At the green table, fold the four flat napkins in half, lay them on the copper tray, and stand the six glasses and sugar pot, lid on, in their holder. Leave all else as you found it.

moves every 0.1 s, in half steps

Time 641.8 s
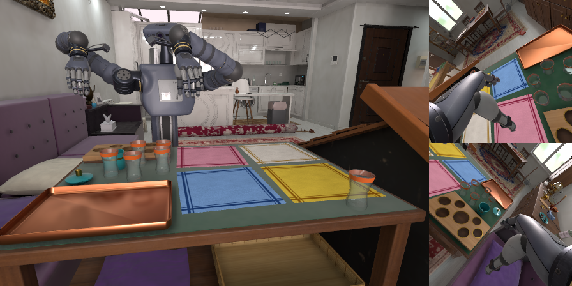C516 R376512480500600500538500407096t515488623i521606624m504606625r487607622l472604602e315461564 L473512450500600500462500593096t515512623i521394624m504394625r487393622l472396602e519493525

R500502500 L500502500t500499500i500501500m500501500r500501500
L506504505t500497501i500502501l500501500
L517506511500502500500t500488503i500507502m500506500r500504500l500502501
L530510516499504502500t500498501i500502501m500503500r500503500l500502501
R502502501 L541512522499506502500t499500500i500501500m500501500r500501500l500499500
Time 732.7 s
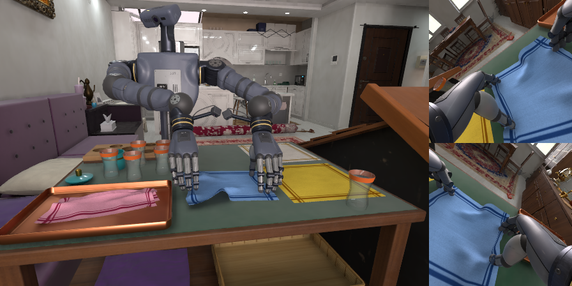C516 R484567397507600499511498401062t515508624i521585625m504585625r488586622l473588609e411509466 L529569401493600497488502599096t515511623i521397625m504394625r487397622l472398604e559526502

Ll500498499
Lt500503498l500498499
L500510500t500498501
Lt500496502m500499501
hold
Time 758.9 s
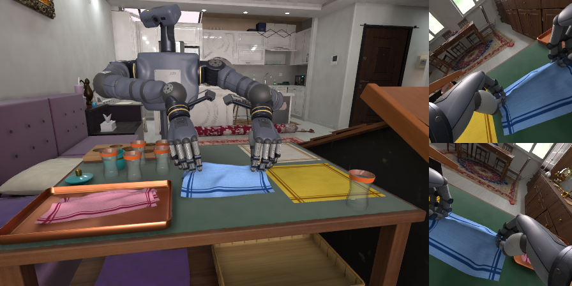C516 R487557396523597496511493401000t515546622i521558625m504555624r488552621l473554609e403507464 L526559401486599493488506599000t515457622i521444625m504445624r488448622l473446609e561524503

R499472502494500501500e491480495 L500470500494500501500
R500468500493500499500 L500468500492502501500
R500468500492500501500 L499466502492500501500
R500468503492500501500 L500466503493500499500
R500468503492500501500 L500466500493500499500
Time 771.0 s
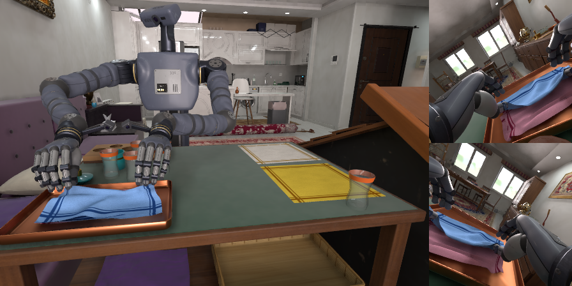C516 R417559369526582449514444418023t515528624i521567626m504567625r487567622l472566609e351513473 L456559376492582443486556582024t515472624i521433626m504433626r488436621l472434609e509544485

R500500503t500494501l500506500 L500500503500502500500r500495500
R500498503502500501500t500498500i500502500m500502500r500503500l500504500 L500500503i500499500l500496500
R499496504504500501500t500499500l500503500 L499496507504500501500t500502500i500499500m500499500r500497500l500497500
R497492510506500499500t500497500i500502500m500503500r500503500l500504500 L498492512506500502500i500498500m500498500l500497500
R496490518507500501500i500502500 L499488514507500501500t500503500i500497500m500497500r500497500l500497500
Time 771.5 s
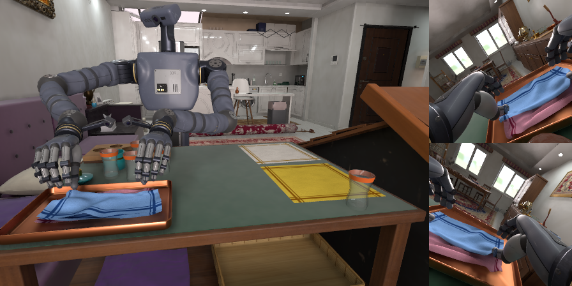C516 R417557371526583451514447416032t515523624i521570626m504571625r487571622l472573609e349510473 L456557378491583446486553584031t515476625i521430626m504430626r488430622l473427609e510543485

R498486519509500502500t500497500i500503500m500503500r500503500l500503500 L498488519509500502500
R499486520510500503500t500497500i500503500m500503500r500503500l500503500 L497484520509500502500t500504500i500496500m500496500r500496500l500497500
R497486520510500503500t500497500i500503500m500503500r500503500l500503500 L498486519512500502500
R496482515513500503500t500496500i500503500m500503500r500503500l500503500 L500482513514500501500t500504500i500496500m500496500r500496500l500496500
R495478509518500504500i500503500m500503500r500503500l500503500 L503476510516500500500r500498500
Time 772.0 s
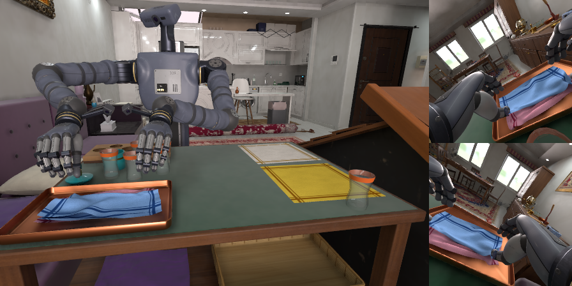C516 R415552376523589461515457411041t515519624i521575626m504575625r487576622l473577609e347500472 L456552383490589455486543589041t515481625i521425626m504425626r487424622l472423609e512542484

R496474505518500506500t500496500i500504500m500503500r500503500l500503500 L507474508518498499500t500504500i500497500m500496500r500496500l500496500
R496474505519502508500m500503500r500503500l500503500 L508474506521498499500r500498500e499464476
R495474503519502508500t500496500i500504500m500504500r500504500l500504500e526422493 L506472505521498499500t500504500i500496500m500496500r500496500l500496500
R495474503519502508500e529426495 L508474503520498498500
R495472503519502508500t500496500i500504500m500503500r500504500l500503500e525442497 L508474503521500499500t500504500i500496500m500497500r500496500l500496500
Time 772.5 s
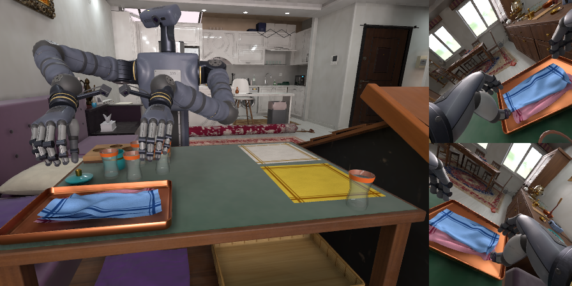C516 R414546378517595475516473405050t515514624i521580626m504580625r487580622l473582609e352481470 L458545385492595471484527595050t515485625i521421626m504420626r487420622l472418609e511534478

R496474505519500508500m500503500l500503500 L508474506520500501500
R498478503518500506500t500497500i500503500m500503500r500503500l500503500 L505478507518500499500t500504500i500497500m500497500r500497500l500497500
R498482503516502505500t500497500i500503500m500503500r500503500l500503500 L505480504516498500500i500497500m500497500r500497500l500498500
R498486503512502504500 L504484501511498499500l500498500
R498490503509500502500 L503490502508500499500
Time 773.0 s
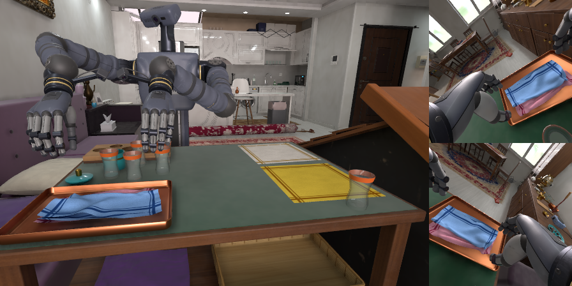C516 R412539379511599491516489402059t515510624i521584626m504584625r487585622l473587609e356475470 L459539387492599488484511598059t514490625i521416626m504416626r487416622l472413609e508526474

R499494502504500501500
hold
L500502500
hold
B499500500
B491500500
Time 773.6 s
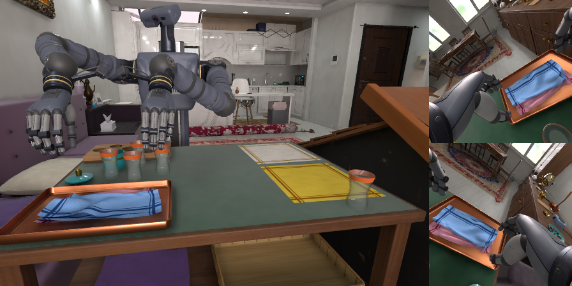C516 R412539379511599492516491402060t515510624i521584626m504584625r487585622l473587609e356475470 L459539387492599489484510598059t514490625i521416626m504416626r487415622l472413609e508525474

R502502501 B476500500
B461500500
B452500500
B449500500
B452500500
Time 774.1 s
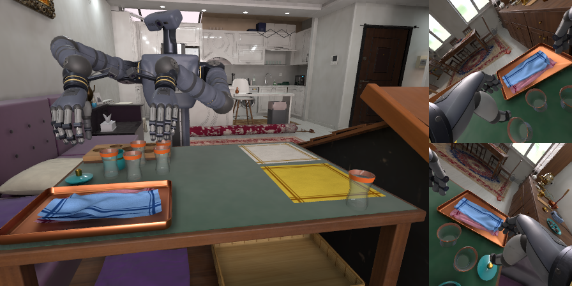C516 R411538404511599492516490402060t515510624i521584626m504584625r487585622l473587609e355474491 L458537412492599488484511598059t514490625i521416626m504416626r487415622l472413609e507525495

B461500500
B476500500
B491500501
B500500509
B501500523
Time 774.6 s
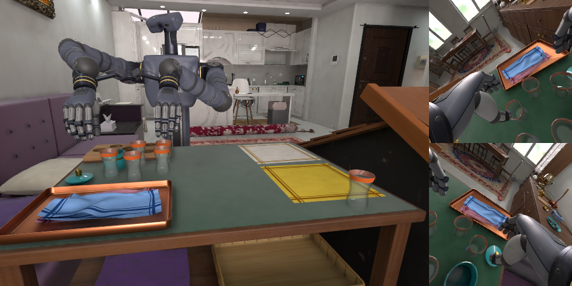C516 R414539411511599492518490402060t515510624i521584626m504584625r487585622l473587609e356475502 L460538420493599488482510598059t514490625i521416626m504416626r487415622l472413609e507525507

R504502501 L504502501 B500500539
B500500551
R506500502 L506502502 B500500560
B500500566
R501502498 L502502501 B500500570
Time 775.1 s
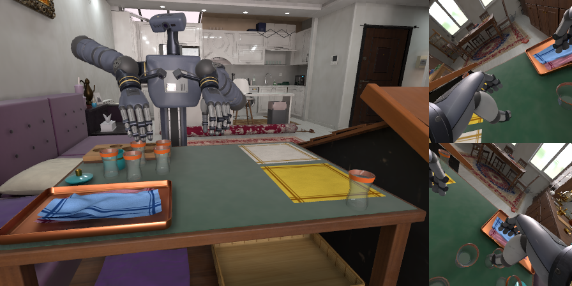C516 R456539410512599495539491408060t515510624i521584626m504584625r487585622l473587609e377475486 L499539428495599487461510592059t514490625i521416626m504416626r487415622l472413609e524525522

R502502501 B500500571
B500500570
B500500564
B500500556
B500500545
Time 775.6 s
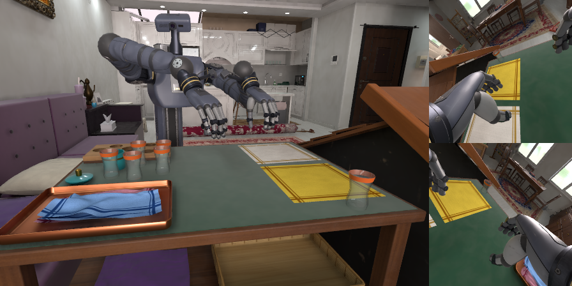C516 R501539419513599498560491420060t515510624i521584626m504584625r487585622l473587609e407475474 L539538448498599486440510579059t514490625i521416626m504416626r487415622l472413609e540525546

R496500499 L496502499 B500500533
B500500519
R496502499 L497502498 B503500506
L495500496 B512500499
R498504496 B526500498
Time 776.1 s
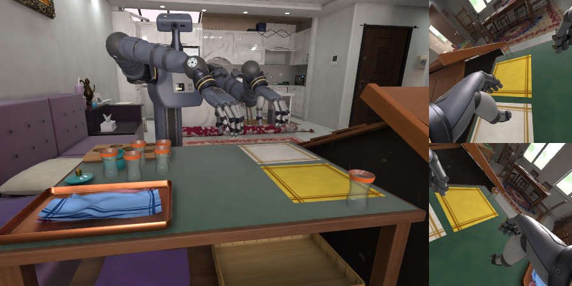C516 R510538420514599498564490423060t515510624i521584626m504584625r487585622l473587609e416475470 L547537450499599486436511576059t514490625i521416626m504416626r487415622l472413609e544525550

R502508494 B540500499
B549500500
L505508497 B552500500
B549500500
B541500500
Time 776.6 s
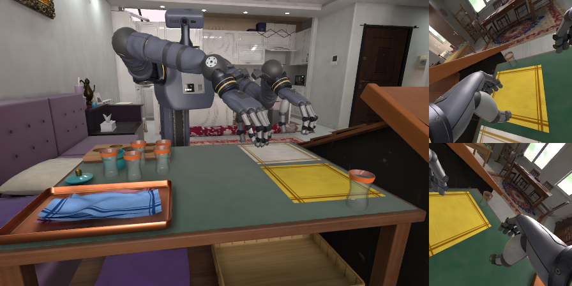C516 R525539397513599499564491423060t515510624i521584626m504584625r487585622l473587609e430475449 L562539427499599486436510576059t514490625i521416626m504416626r487415622l472413609e558525529

B529500500
B513500500
hold
hold
hold
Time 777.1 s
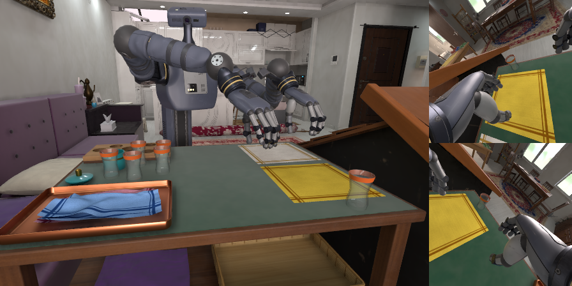C516 R528538393513599498564490423060t515510624i521584626m504584625r487585622l473587609e434475442 L564538423499599486436510576059t514490625i521416626m504416626r487415622l472413609e562525522

hold
hold
hold
hold
hold
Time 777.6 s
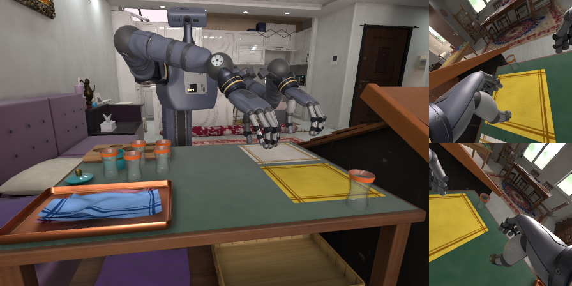C516 R528539393513599499564490423060t515510624i521584626m504584625r487585622l473587609e434475442 L565538423499599486436510576059t514490625i521416626m504416626r487415622l472413609e562525523

hold
R503506510500502500500 L504506508500502500500
R503506525500504500500 L506506518500504500500
R506506541500506500500 L510508529502506501500
R508508547502508501500i500499500r500499500l500499500 L514510537503508500500l500501500
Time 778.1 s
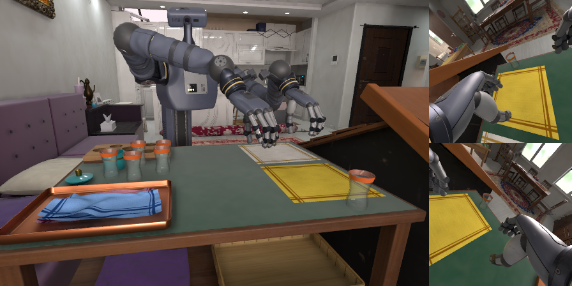C516 R529539398513599498561490422060t515510624i521584626m504584625r487585622l473587609e434473443 L566539427498599487438510578059t514490625i521416626m504416626r487415622l472413609e565527526

R511514557500510503500 L516514541503510500500
R510516564500512503500 L518514545502512501500
R511514567502512501500e509498502 L520514549502512501500
R511514567502512501500t500501500i500501500 L519514551503512500500m500501500
R511516567502512501500i500500499m500499500 L516516548503512500500
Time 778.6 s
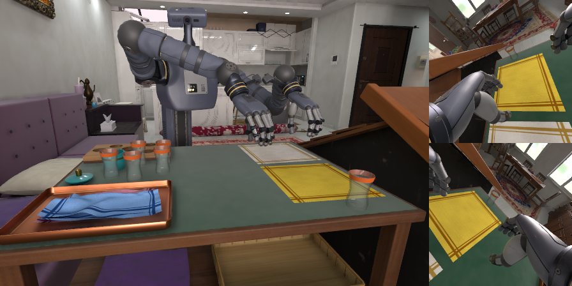C516 R531543415512599498553492415060t515509624i521584626m504584625r487584622l473586609e437471444 L571543439497599489447508585059t514490625i521416626m504416626r487415622l472414609e573533537

R512514566502512501500 L517516546503512500500
R512514568503512502500i500499500 L518514548503512500500
R512516568503512502500l500499500 L520514549502512501500i500499500r500501500
R511516567502512501500e536488513 L518514548502512501500t501496500i500502500m500501500
R511516567500512503500 L518516548503512500500t501499500i500501500m500500499
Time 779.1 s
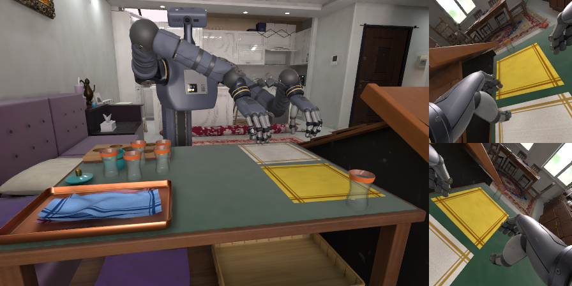C516 R535547435510599498541494409058t515510624i521583625m504583625r487584622l473585609e445470446 L576547454496600491459507591057t515489625i521417626m504417626r487416622l472414609e579537551

R510514564500512503500 L518516548503512500500
R511516567502512501500t500501500r500499500 L518516548502512501500t500501500l500501500
R511516567502512501500 L518514548502512501500
R512514566502512501500e538518510 L517514549503512500500
R511514567502510501500e538524510 L517514549503512500500
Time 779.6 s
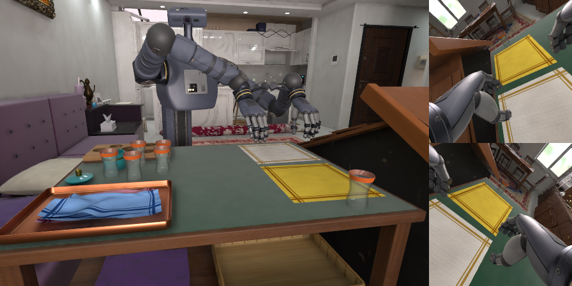C516 R538550454508600498530495405057t515511624i521583625m504583625r487583622l473585609e456472450 L581550468496600493470505595057t515489625i521417626m504417625r487416622l472415609e583539565

R509516566503510502500t500501500e542512518 L517516546503512500500r500501500
R510520564503512502500i500499500m500499500 L515520545503512500500i500501500e516492551
R510522561500514503500 L515522542502512501500
R507526549500510503500 L513526536502510501500
R504530537 L508530529
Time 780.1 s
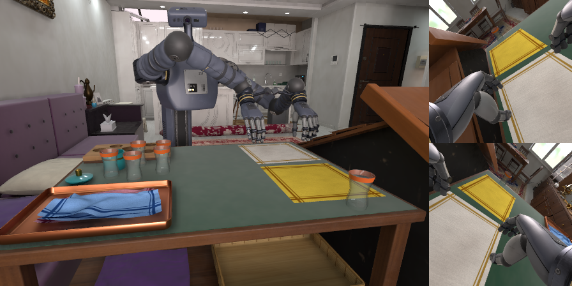C516 R540556470506600498521497402056t515511624i521582625m504583625r487583622l473585609e469476456 L585556480495600495479503598057t515489625i521418626m504417625r487417622l472415609e586538579

R501530524501502498500 L504530521503502500500
R500532516 L502532514
R498534512 L500534510
R498534509 L498534509
R498532506502500501500 L498532509
